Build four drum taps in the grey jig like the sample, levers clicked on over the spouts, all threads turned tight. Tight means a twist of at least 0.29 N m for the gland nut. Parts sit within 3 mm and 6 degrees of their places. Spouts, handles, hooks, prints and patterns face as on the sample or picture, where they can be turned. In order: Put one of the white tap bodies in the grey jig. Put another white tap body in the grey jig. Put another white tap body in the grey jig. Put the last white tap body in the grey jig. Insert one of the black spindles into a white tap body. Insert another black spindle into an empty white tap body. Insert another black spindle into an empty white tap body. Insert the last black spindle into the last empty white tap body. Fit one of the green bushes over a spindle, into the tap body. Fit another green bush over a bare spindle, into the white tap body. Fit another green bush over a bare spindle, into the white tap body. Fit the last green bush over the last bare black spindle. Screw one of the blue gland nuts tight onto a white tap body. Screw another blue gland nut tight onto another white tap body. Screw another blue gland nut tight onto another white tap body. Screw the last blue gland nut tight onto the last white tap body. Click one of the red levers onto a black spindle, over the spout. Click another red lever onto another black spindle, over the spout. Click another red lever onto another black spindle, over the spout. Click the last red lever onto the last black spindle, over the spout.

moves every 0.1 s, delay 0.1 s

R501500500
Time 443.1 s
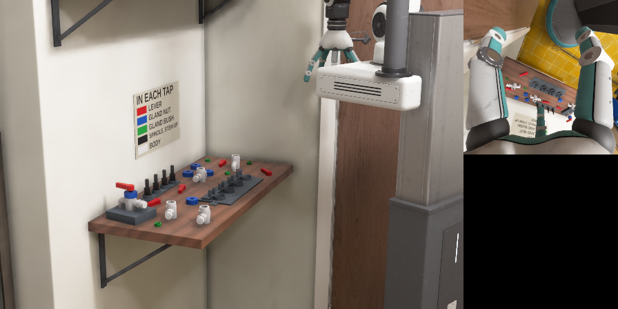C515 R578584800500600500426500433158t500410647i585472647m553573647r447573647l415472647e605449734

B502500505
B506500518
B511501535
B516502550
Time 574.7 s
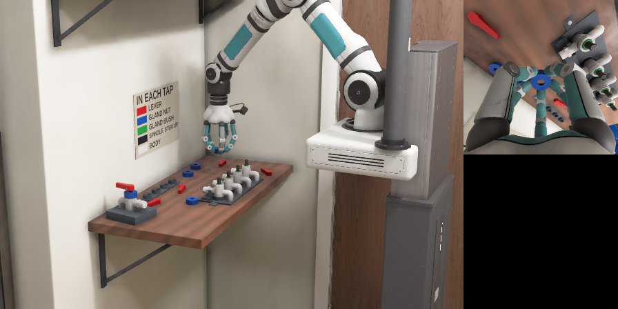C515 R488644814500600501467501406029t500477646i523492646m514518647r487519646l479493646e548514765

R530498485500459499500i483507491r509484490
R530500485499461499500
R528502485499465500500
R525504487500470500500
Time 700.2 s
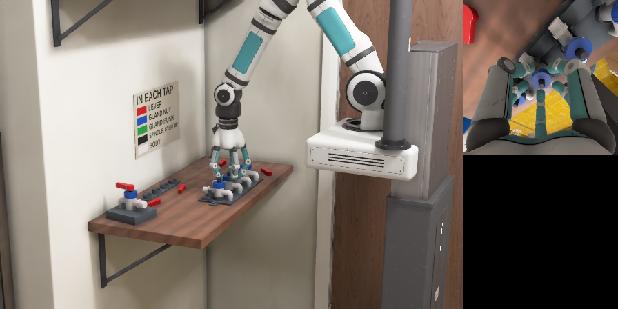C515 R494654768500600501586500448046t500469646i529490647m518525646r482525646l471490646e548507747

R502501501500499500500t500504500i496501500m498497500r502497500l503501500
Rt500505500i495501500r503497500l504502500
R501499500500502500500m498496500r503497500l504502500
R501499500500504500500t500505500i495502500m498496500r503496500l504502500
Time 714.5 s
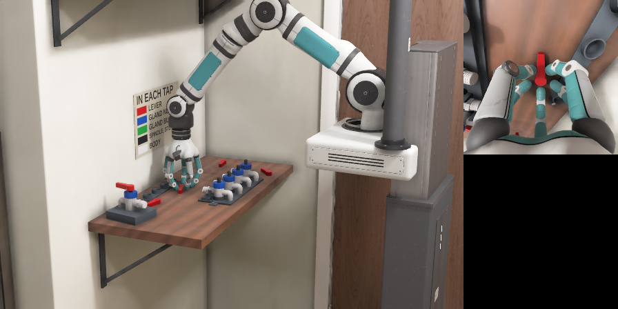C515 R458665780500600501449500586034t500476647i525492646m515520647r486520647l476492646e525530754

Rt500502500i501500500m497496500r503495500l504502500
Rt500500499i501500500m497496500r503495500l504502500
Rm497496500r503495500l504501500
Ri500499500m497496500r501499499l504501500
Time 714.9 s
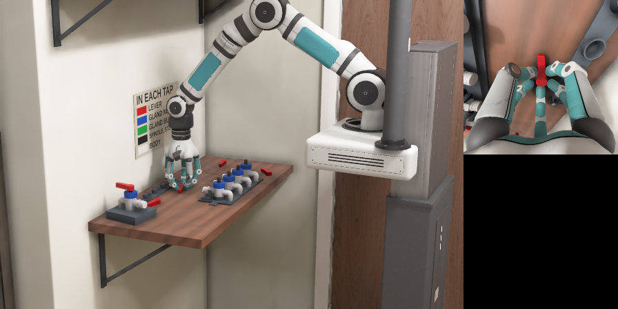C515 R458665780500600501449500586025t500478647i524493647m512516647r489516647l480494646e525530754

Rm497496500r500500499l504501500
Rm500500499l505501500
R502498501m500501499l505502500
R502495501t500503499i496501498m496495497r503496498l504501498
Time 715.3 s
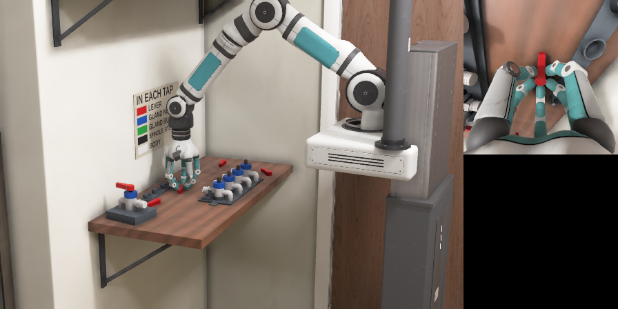C515 R458665780500600501449500586024t500477646i525492647m511514647r489515646l484494647e525530754

R502486499500495500500t500506497i491503496m493491495r506492496l508503495
R504477497500489500500
R507468494500482500500r505495497
R512464490500477500500i494500498r504496497
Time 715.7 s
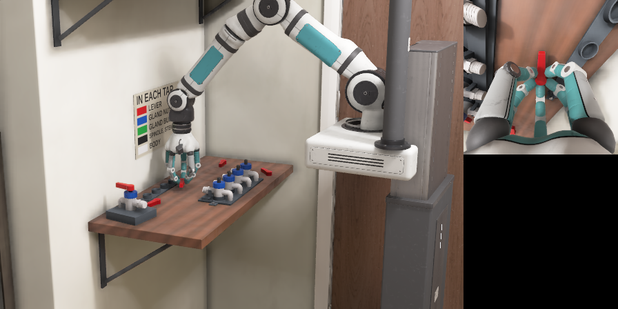C515 R459658779500600501440500580020t500479646i522494645m510513646r490512645l485495646e527526753

R518465484500471500500t500505498i493500498
R524470478499467500500t500506498i492500497m492492495r505494496l508504495
R529478473499464499500t500507497i491501496m491491494l509504494
R532486470500464499500i490501496r506493496l510504494
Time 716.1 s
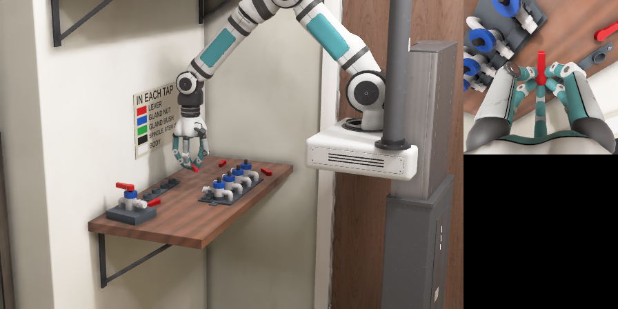C515 R467645771500600500411499546019t500479646i522494646m510513646r491512645l485495646e537514748

R533494469500466500500m491490493
R532498470500468500500
R529502474500473499500
R524504478499479499500
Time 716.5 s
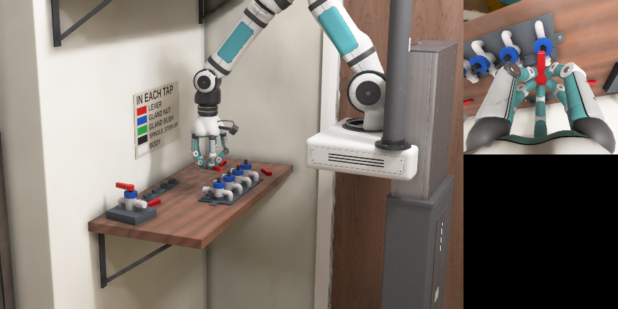C515 R481642758499600501400500497019t500479646i522494646m510512646r491512646l486495646e548506741

R518505485499486499500t500506497i492499496m492492494r504495496l507504496
R512505490500491500500t500505498i494499497m493493495r503497497l505503497
R507504495500495500500
R504502497i494499498
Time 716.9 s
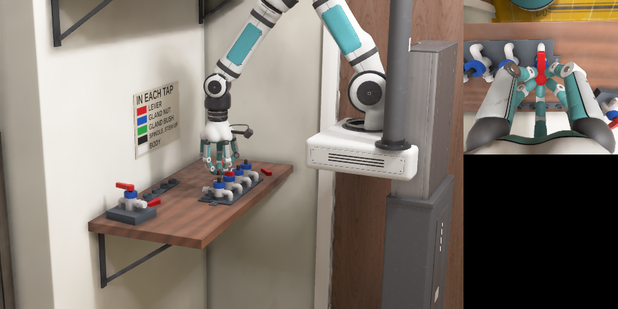C515 R487645752500600501403500478019t500479646i522493646m510512646r490512645l485495646e551504738

hold
hold
hold
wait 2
R501500501500499500500i493498497
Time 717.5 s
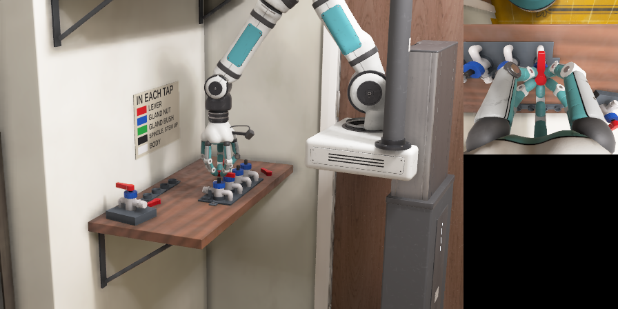C515 R487645751500600501403501477019t500478646i522493646m510512646r490512645l485495646e550504738

R500501502500498500500
R500503502
R501504501
R501504501
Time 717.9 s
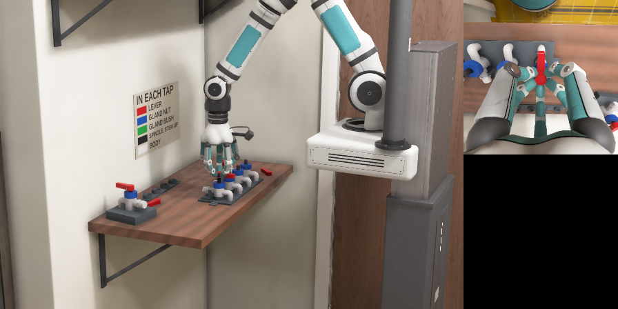C515 R487647752501600501403501475019t500478646i522493646m510512646r490512645l485495646e550504738

R501503501
R501503500
R502502500t500506497i494498498r502497498
hold
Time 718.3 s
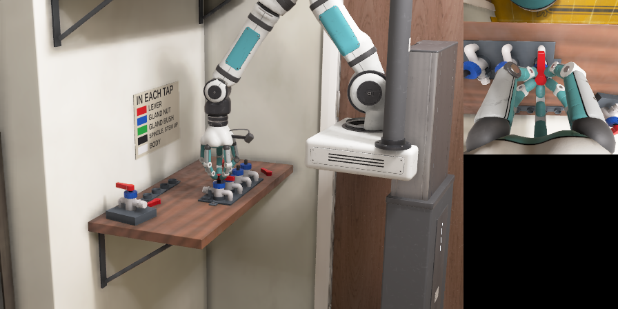C515 R487648752500600501403501475019t500478646i522493646m510512646r490512645l485495646e548505738

hold
hold
R501500500t500503499i497499499m496497498r501498500l503501499
Rt500500501i499500500m500499500r501500500l501500500
Rt500499500i501500500m500501500r500501500l499500500
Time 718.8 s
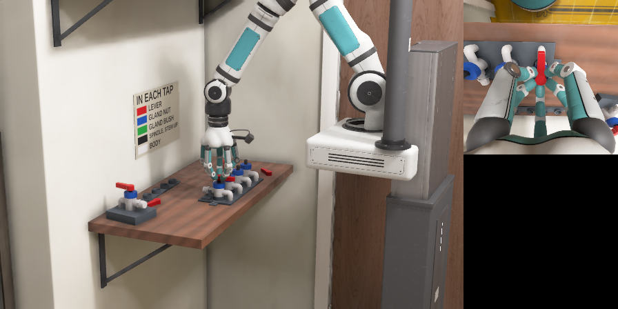C515 R487649752501600501403501475020t500478646i522493646m510513647r490512646l485494646e548505738

Ri501499500m501501500
Rt500499499r499501499l499500499
Ri501499500m500501500r499501500l499500500
R501498501t500495500i505497500m503504500r497505500l495499500
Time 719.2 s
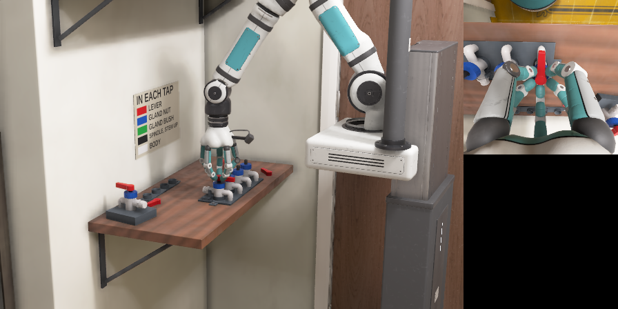C515 R487649752500600501403501475023t500476646i524493646m511514647r489513645l484494646e548505738

R501496501t500492500i508496500m506509500r494509501l490497500
R501493500i507497500m506509500l490497500
R502492500t500498500i503499500r496507501
R502492500
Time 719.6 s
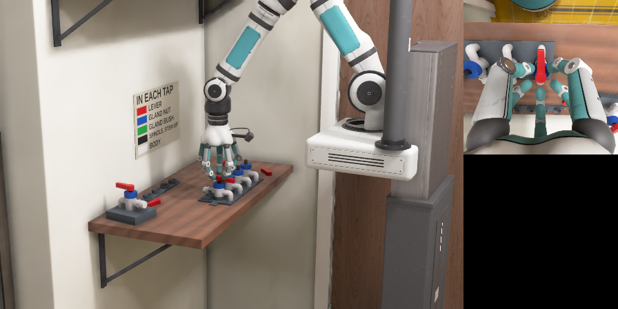C515 R487647752500600501403501475040t500469646i531490646m516521647r484520646l475492646e549505738

R501494501i498501501
R501496501i497501501
Ri497501500
hold
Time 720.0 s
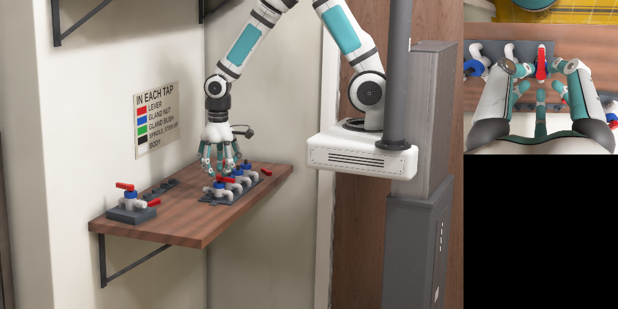C515 R487645752500600501403501475043t500470646i529490647m518523647r483523646l473491646e550504738

hold
R503500499t500503500i496501500m497497500r502498500l502501500
R505500498500501500500t500506500i493502500m495494500r504495500l506502500
R505500498t500509500i490503500m494492500r505492500l509503500
Rt500511500i489504499m493491499r506491500l511504500
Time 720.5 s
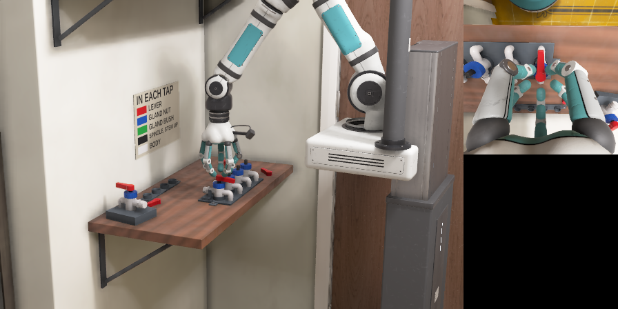C515 R488645751501600501403501476035t500474646i524492647m515520647r485521646l476492646e551504738

R501500500t500511500i490504499r507491500l511504500
R501500501t500504500i495502500m496495500r503496500l505502500
R501501501t500504500i496501500m497496500r503496500l505502500
R502502500t500503499i496501498m497496498r503496498l505501498
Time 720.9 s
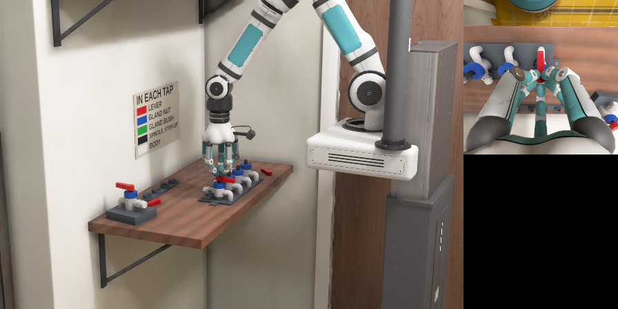C515 R488646751501600501403501476015t500484646i514495647m509513647r491513647l486495647e551504738

R501502500t500510495i487504492m492489492r508488492l513504492
R501502500t500502500i499500500m500499500r500499500l501500500
Rt500501499i498501499m498497499r502497498l503501498
Rt500503498i495502497m497495497r505494496l507502496
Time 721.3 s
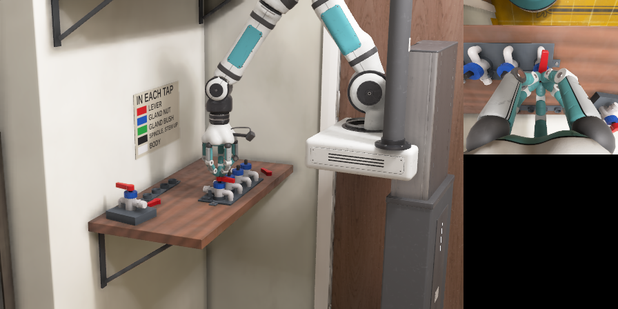C515 R488647751500600501403501476007t500489645i511496645m506509645r492510646l489497645e550504738

Rt500504497i492503495m496493495r506492494l509503495
Rt500505497i492503495m495492495r507491494l510503495
Rt500506497i491503495m495492495r507490493l510503494
Rt500506497i490503494m494491494l511503493
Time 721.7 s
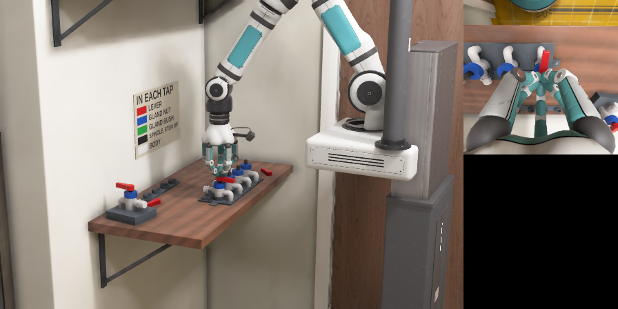C515 R488647751500600501403501476006t500489644i509497644m505508644r493510646l491497645e550504738

R503500500500497500500t500497502i503499503m502502502r499502501l497499502
R503500500500494500500t500499500i499500500m500499499r502497498l502501499
R502501500499494500500t500506497i491503494m495491494r508490493l511503494
R502501501499494500500t500513491i483506487m490484487r513483486l519506486
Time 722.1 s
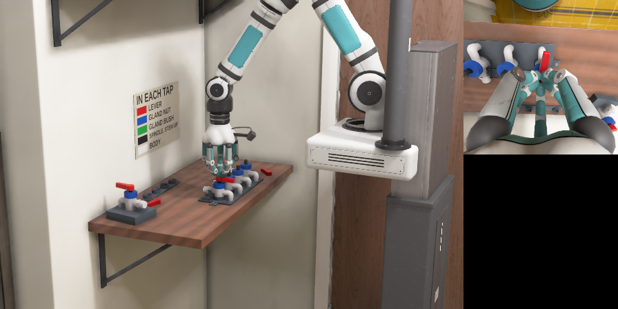C515 R488647751500600501404500471008t500487645i510496645m506509645r492511646l490497646e550504738

R502500501500496500500t500512493i484506489m490485489r512483487l518506488
Rm491487490r511485488l516505489
Rt500511493i484506489m491486489r512484487l517505488
Rm490486488l517506487
Rm491486489l517505488
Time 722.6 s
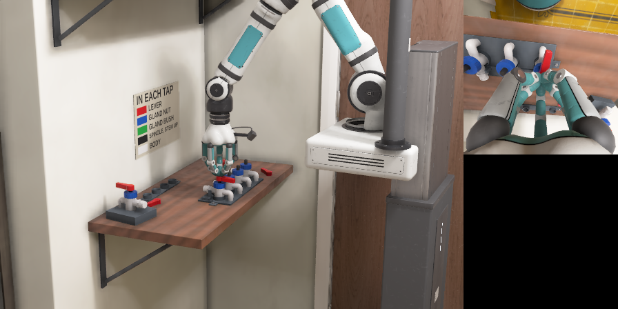C515 R488647751500600501406500467003t500490644i508497644m504507643r493509645l492497644e550504738

hold
R502500501
R502499501
Rt500505497i492503495m494492495r506490493l509504494
R501498500t500499501i502500501m499500501r500498499l500501500
